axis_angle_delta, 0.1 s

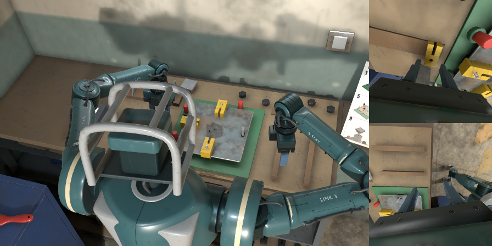R 365 -267 222, 0 0 -100, -97 -25 0, 64. L 531 215 83, -26 1 -97, 0 -100 -1, 48. Base. Camera -429 -300 1280, 60 26 -76, 30 -95 -9

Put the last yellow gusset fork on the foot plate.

right position: 0.0 0.0 0.0
left position: 0.0 0.0 -0.9; rotation: -0.06 -0.39 -0.92 0.2
base: 0.0 0.0 0.0
